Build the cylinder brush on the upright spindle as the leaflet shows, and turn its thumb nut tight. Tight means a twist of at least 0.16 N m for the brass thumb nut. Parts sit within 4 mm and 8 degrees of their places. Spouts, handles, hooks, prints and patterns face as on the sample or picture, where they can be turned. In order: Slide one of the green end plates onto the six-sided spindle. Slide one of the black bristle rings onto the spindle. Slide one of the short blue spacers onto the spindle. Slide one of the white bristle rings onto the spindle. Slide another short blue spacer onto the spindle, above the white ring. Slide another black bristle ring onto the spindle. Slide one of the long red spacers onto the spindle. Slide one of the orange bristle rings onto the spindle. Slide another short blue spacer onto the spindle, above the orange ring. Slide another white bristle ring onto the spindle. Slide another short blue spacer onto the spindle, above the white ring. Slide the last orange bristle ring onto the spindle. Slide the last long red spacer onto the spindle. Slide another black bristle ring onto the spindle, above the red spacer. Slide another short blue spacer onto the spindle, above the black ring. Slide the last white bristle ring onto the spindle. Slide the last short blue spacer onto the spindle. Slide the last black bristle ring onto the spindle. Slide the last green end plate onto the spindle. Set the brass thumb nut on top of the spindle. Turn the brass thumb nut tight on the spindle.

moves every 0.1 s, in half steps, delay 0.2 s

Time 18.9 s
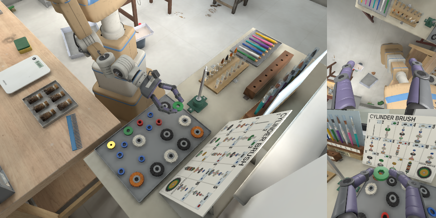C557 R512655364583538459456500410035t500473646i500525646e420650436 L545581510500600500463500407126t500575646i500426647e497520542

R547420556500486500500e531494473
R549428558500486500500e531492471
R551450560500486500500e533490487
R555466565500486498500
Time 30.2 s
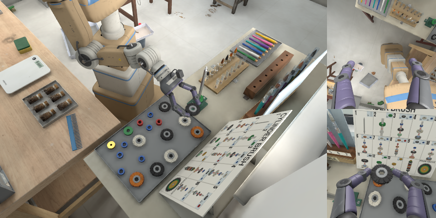C557 R524654361570550449441500419050t500467646i500534646e424647414 L545581510500600500463500407126t500575646i500426647e497520542

R519418561500470500500
R523434569500470500500
R528458579500472500500e552486552
R528482581500478500500e525492531
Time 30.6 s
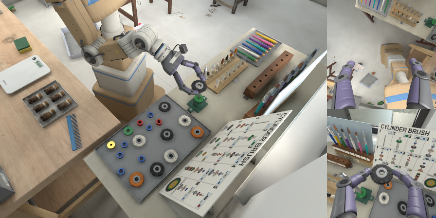C557 R528637373579550464459500409050t500467646i500534646e435645423 L545581510500600500463500407126t500575646i500426647e497520542

R525498571500484500500e505498514
R518504553500488500500e500502508
R509502528
hold
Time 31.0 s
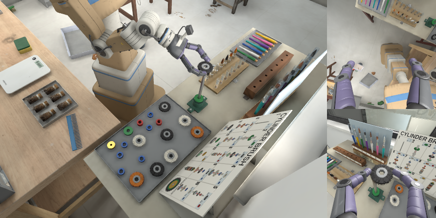C557 R534634389583550476472500404050t500467646i500534646e437645427 L545581510500600500463500407126t500575646i500426647e497520542

hold
hold
R500500502502504498500
R502510502502508498500
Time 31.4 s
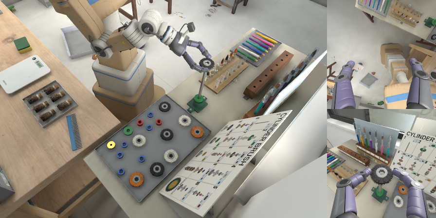C557 R535634391583550477474499403050t500467646i500534646e437645427 L545581510500600500463500407126t500575646i500426647e497520542

R498520502500508500500
R496526502
R498524502e483502487
R498524502e486502493
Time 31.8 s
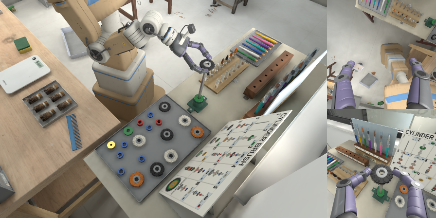C557 R535638391582550474469500405050t500467646i500534646e431646419 L545581510500600500463500407126t500575646i500426647e497520542

R498530502
R498540502
R498556500
R498574502
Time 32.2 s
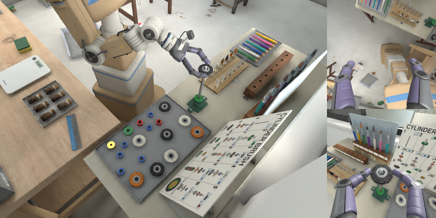C557 R535644391582550474469500405050t500467646i500534646e427647418 L545581510500600500463500407126t500575646i500426647e497520542

R498582502
R498584502
R498586502e484504501
R498582502
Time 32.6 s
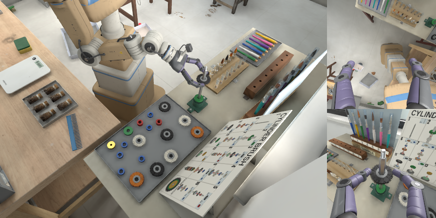C557 R535660391582550474469500405050t500467646i500534646e422649420 L545581510500600500463500407126t500575646i500426647e497520542

R498578502
R498570502
R498550502
R498530502t500506499i500489498
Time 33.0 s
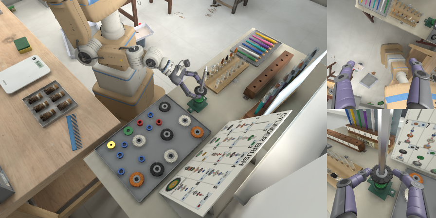C557 R535678391582550474470500405050t500467646i500534646e420649421 L545581510500600500463500407126t500575646i500426647e497520542

R498514502t500502500i500496500
Rt500499500i500501500
Rt500497500i500503500
Rt500495500i500505500
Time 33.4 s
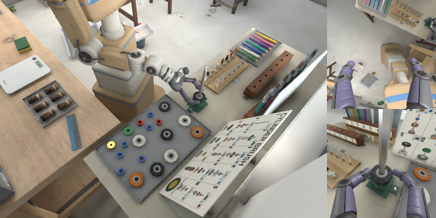C557 R535684391583550474470500405051t500467646i500535647e420649422 L545581510500600500463500407126t500575646i500426647e497520542

Rt500493500i500506500
Rt500495500i500503500
hold
hold
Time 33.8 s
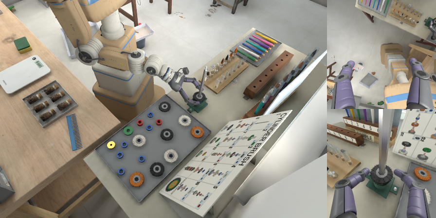C557 R535684391583550474470500405063t500461646i500540647e420649422 L545581510500600500463500407126t500575646i500426647e497520542

hold
R476490507
R451486514t500506500i500494500
R423484512500506498500t500512500i500488500
R408484502498514496500t500512500i500488500e419506520
